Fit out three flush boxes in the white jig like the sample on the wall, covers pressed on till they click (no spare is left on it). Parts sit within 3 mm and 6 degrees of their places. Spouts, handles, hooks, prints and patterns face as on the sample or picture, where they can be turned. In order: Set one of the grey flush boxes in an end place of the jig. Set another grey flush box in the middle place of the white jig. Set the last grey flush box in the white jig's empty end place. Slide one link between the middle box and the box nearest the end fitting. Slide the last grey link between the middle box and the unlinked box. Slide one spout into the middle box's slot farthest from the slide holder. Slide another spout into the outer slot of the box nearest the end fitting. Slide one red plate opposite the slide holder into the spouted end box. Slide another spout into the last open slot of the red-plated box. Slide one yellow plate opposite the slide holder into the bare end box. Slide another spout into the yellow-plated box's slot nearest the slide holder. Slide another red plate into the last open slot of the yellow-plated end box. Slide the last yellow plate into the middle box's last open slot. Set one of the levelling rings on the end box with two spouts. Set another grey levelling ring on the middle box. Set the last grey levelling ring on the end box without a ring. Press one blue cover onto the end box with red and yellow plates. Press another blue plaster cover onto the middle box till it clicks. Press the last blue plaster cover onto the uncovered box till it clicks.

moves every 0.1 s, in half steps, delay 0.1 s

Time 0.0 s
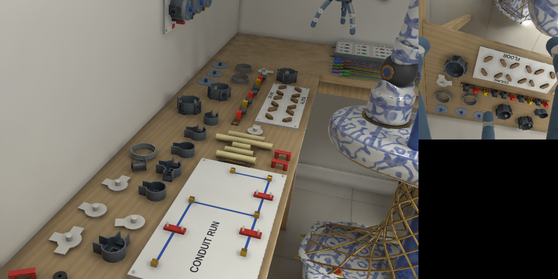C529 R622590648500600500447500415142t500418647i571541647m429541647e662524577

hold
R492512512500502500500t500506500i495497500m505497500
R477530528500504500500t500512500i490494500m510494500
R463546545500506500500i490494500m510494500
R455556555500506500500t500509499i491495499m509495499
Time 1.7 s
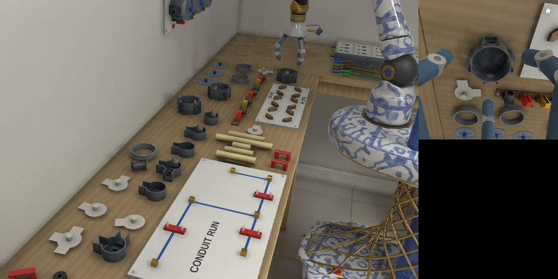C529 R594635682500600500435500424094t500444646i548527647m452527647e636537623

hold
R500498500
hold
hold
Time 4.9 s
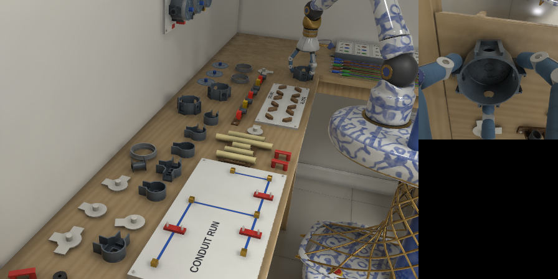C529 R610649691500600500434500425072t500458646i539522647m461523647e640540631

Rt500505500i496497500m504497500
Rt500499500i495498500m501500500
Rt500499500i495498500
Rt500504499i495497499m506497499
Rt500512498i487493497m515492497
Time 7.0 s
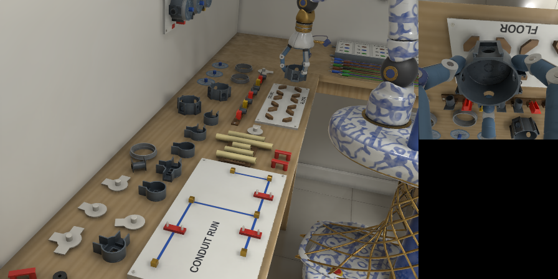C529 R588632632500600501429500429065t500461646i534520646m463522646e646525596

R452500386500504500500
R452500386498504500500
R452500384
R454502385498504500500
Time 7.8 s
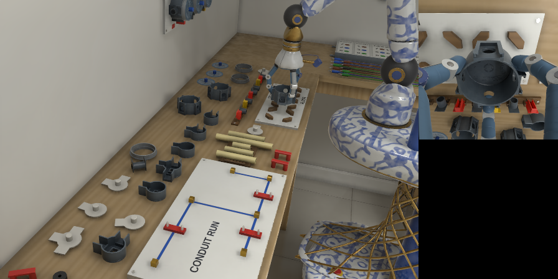C529 R572637592500600501426501433065t500462646i534520646m463522646e638527591

R497534495
hold
hold
hold
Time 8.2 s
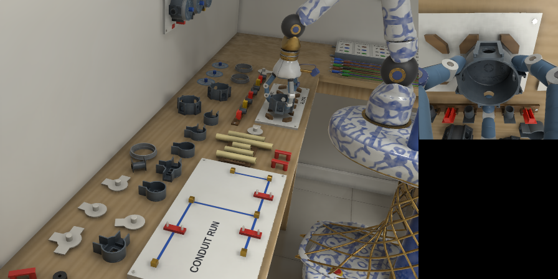C529 R572641591500600501426500433065t500462646i534520646m463522646e635527592

R500512500
R500522500500502502500
R498522500
R500518500
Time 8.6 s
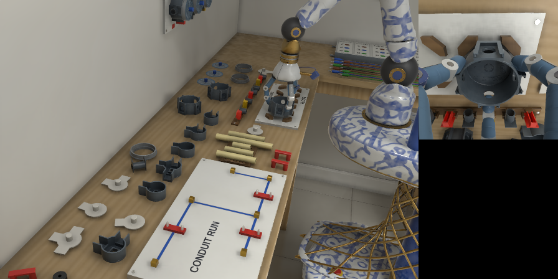C529 R572645591499600501425500434065t500462646i534520646m463522646e633528593

R500516500
R500514500
R500508500
hold
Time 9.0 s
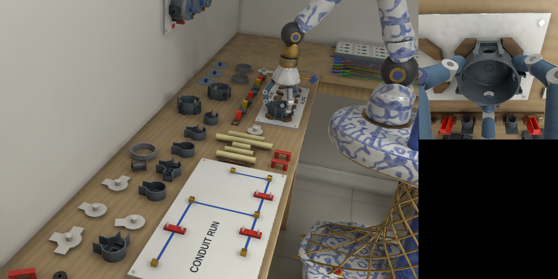C529 R572648591499600501425500434065t500462646i534520646m463522646e631529594

hold
Rt500508499i489494498m512494498
R500500500t500499500i500500501m501500500
Ri501500500m499500500
Rt500499500i501501500m499501500
Rt500498500i501501500m499501500
Rt500498500i502501500m498501500
Rt500490500i508505500m493504500
R500496502t500490500i509505500m492504500
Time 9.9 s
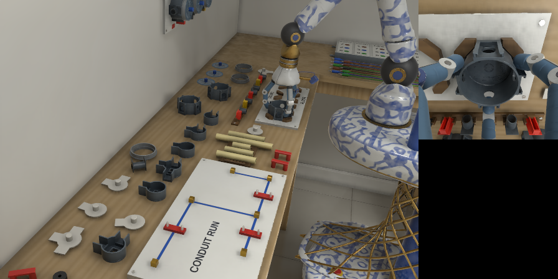C529 R572648591499600501425500434074t500456646i538522647m459524647e631529594

R500482502i507504500m495503500
R500468500m499500500
R500460500
R500460500
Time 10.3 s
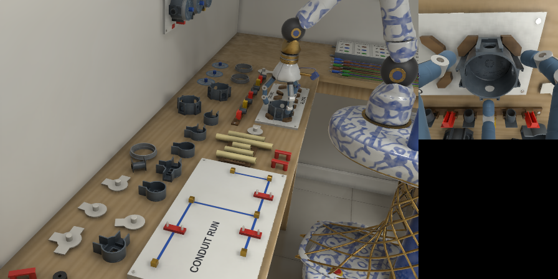C529 R572641591499600501425500434088t500449646i545526647m454527647e635528592

R500474500
hold
hold
R500500500
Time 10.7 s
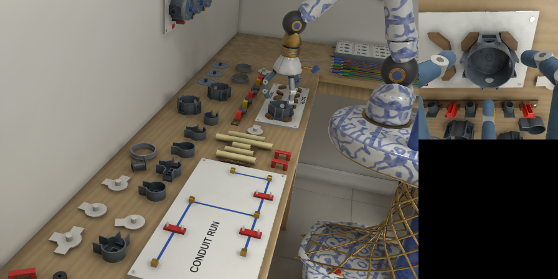C529 R572639591499600501425500434088t500449646i545526647m455526647e637527591

R497496503500498500500t500497500i502501500m498501500
R479482517500492500500t500495500i504502500m497502500
R455472537500482498500t500496500
R427476557500470498500i502501500m498501500
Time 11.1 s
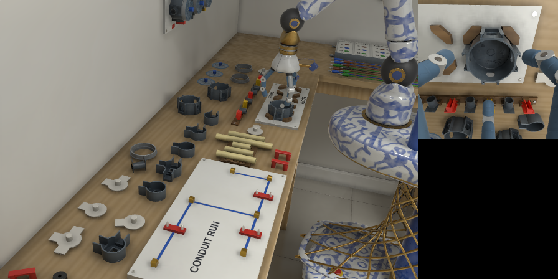C529 R565635596500600501432500427095t500444646i548528647m452528647e635528593

R407488572500462500500
R397498580500458500500
R395500582500458500500
R394502585500456502500
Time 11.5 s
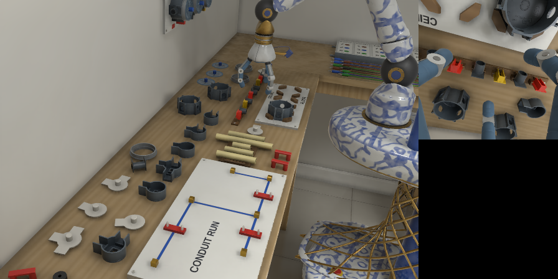C529 R544634612501600500456500410095t500444646i548528647m452528647e620536605

R395502582500456502500
R399506580500458502500
R406514574500462502500
R430530554502472502500
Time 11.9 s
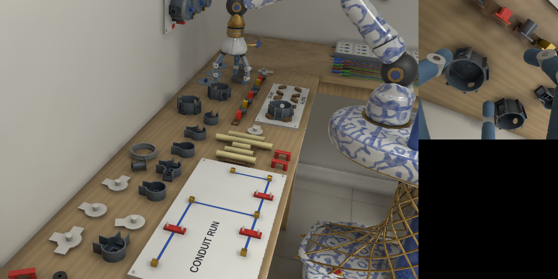C529 R525635627501600499481499402095t500444646i548528647m452528647e603553615

R458542532502484502500
R480530513502492502500
hold
hold
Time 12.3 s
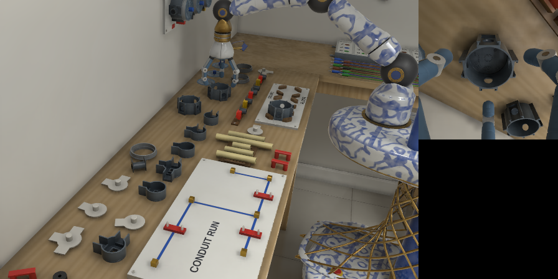C529 R520641631501600500489500401095t500444646i548528647m452528647e598561617

R500498500500500502500
R500502500t500504500i498499500m502499500
R500516500t500506500i496498500m504498500
R500532500500500502500
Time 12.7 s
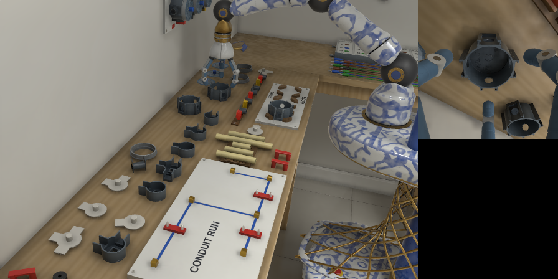C529 R519643631500600500489500401090t500448646i546527647m454527647e598561617

R500538502t500505500i496498500m504498500
R502534502t500504500i496497500m504497500
R500520500t500504500i496497500m504497500
R500508500t500505500i496497500m504497500
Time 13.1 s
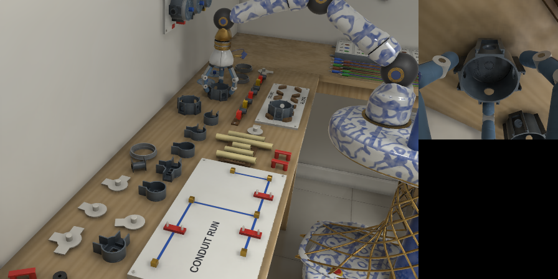C529 R519649631499600500489500401081t500453646i542524647m458524647e597563618

Rt500505500i496498500m504498500
Rt500505500i496498500m504498500
Rt500505500i496498500m504498500
Rt500505500i496498500m505497500
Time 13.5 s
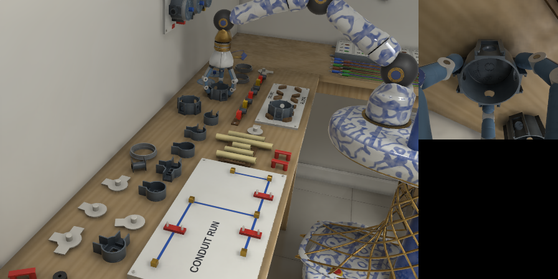C529 R520649631499600500489500401070t500459646i538522647m462522647e597563618

Rt500499500i495497500m500500499
Rt500499500i499500500
Rt500506499i492496498m509495498
Rt500514497i484491496m518490496
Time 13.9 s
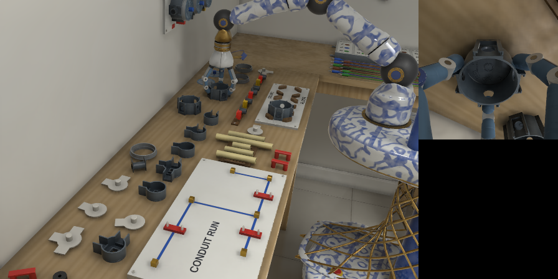C529 R520649631499600500489500401069t500459646i536521647m461522646e597563618

Rt500519495i478488492m524486493
Ri479488493
R500494500
R500468500
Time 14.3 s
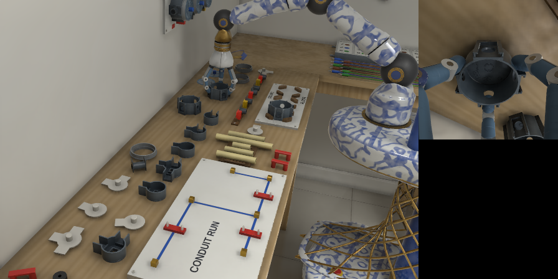C529 R520649631499600500489500401065t500461646i535520646m463521646e597563618

R500440500
R506420499500502500500
R514418497500506500500
R545438490500516500500
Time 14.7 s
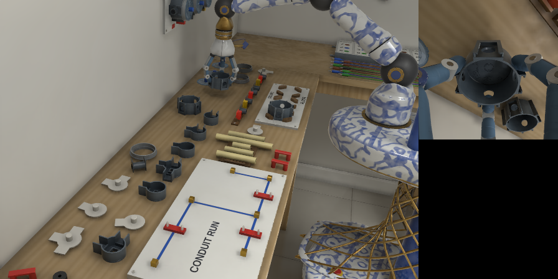C529 R521634631499600500487500401065t500461646i535520646m463521646e600557616

R576462481500526500500
R597480477500532500500
R605492475500536498500
R607500474500538498500
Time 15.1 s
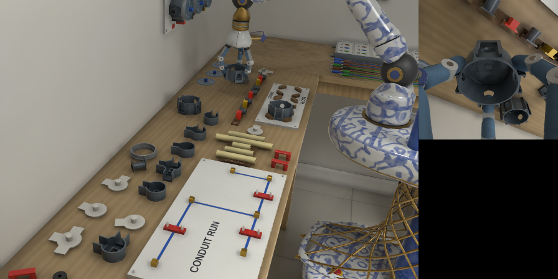C529 R539629627498600501467500406065t500461646i535520646m463521646e616541612

R607500474500538498500
R607500474500538498500
R607500474500538498500
R605502475500536500500
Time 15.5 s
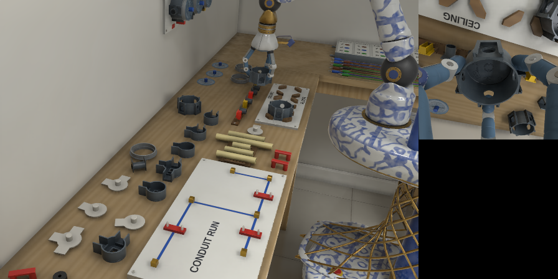C529 R564629621498600502440500420065t500461646i535520646m463521646e632530602

R601510476500534500500
R584530480500530498500
R560550485500522498500
R531562493
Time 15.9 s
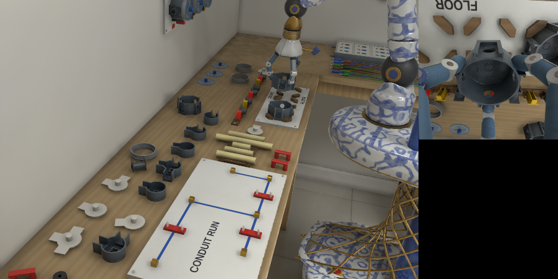C529 R578635618498600502426500432065t500461646i535520646m463521646e643526595

R512560497
R500538500
hold
R500498500500500500500i480490494
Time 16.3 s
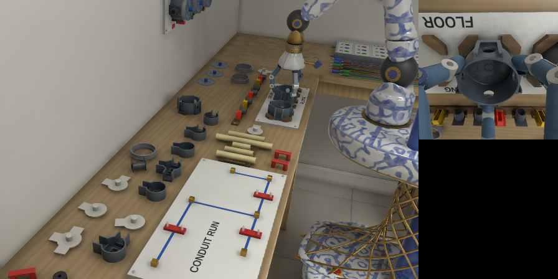C529 R580643618499600502426501433065t500461646i535520646m463521646e639527598

R500498500
R500502500
R500508498
R498516500500502500500
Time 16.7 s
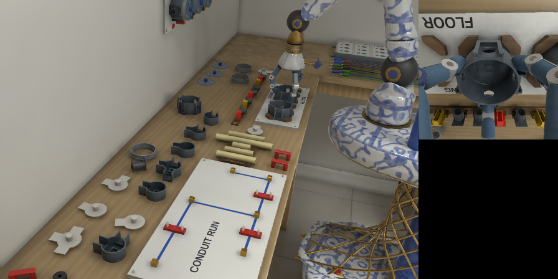C529 R580644617499600502425501433065t500461646i535520646m463521646e639527598

R498520500
R500518500
hold
hold
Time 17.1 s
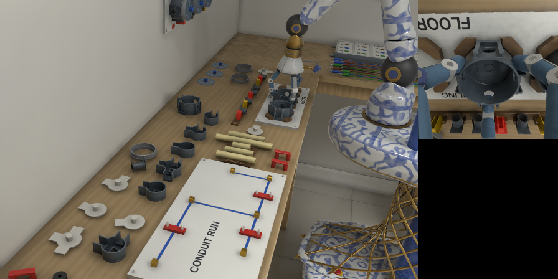C529 R580647617499600502425501434065t500461646i534520646m463521646e636528600

hold
Rt500508498i490495498m512494498
Rt500499500i499500500m501500500
R500498500i501500500m499500500
Rt500498500i501501500m499500500
Rt500498500i501501500m499500500
Rt500498500i502501500m498501500
Rt500491500i508505500m493504500
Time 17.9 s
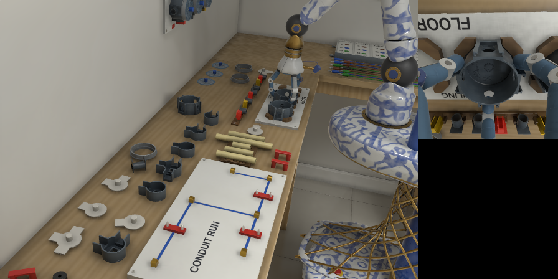C529 R580647617499600502425501434070t500458646i537521646m461523646e637528600

R500498500t500490500i509505500m491505500
R500484500i507504500m494503500
R500468500i503502500m499501500
R500458500
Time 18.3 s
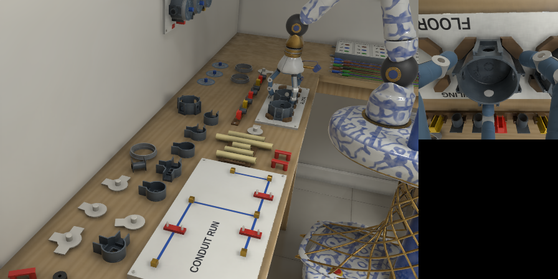C529 R580645617499600502425501434088t500449646i545526646m453527647e639527598

R500460500
R500474500m501499500
hold
hold
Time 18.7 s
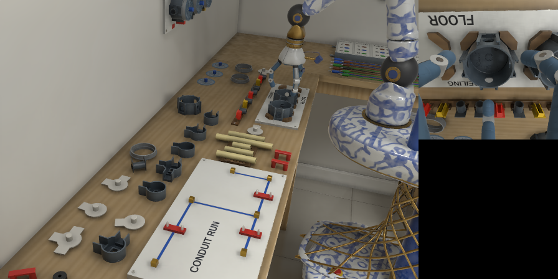C529 R580638617499600502425501434088t500448646i545526646m455526647e642526596

hold
R500480500
R500458500
R500452500
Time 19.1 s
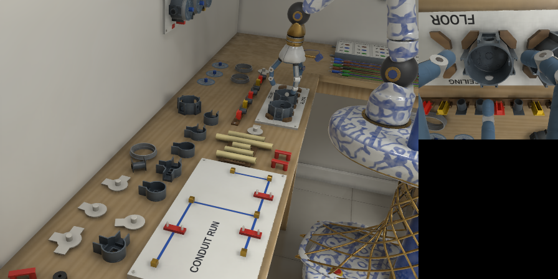C529 R580633617499600502425501434088t500448646i545526646m455526647e644526594

R500462502
R500478502498500498500
R500490500
hold
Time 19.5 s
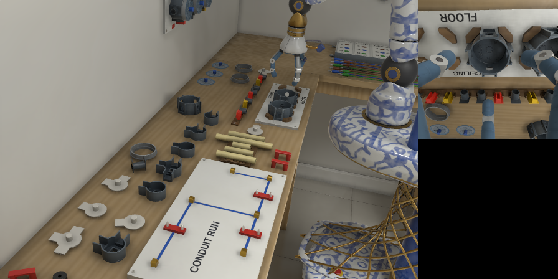C529 R580629617500600501425500434088t500448646i545526646m455526647e646525592

hold
hold
B500504502
B500510504
B500517508
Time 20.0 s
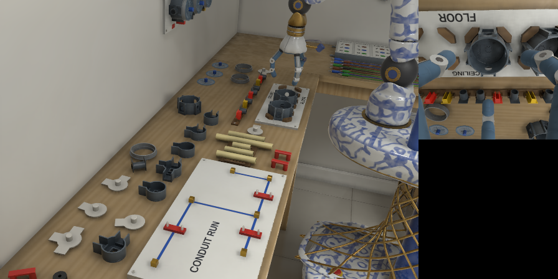C529 R579629616500600501425500433088t500448646i545526646m455526647e645525591

B500524511
R500500500 B500531514
B499536517
B499541520
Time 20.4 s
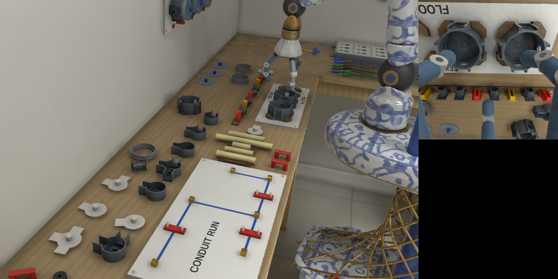C529 R571629602500600501428500431088t500448646i545526646m455526647e638525579

B499546521
B499550522
B499552524
B499553525
